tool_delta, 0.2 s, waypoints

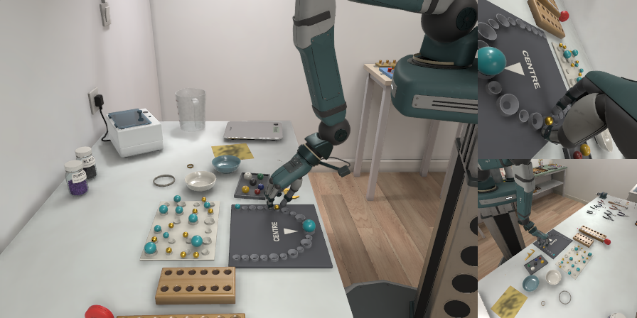R 95 544 836, -20 97 16, -87 -10 -48, 11, tips 15 28 124, 15 66 126, 7 43 72. Camera 570, 0 44 90, 100 1 0

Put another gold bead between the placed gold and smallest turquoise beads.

R498501493500500500498t500502500i500499500m500500502
